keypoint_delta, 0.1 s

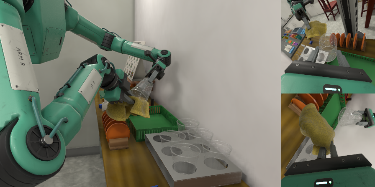R -35 215 805, 49 62 61, 12 -75 65, 13. L 31 205 1050, -46 51 -73, -44 58 69, 59. Base. Camera 452, 0 23 97, 100 0 0

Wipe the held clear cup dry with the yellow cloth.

R490501503509468527505470514 L500514491491468474497467493 B500500500
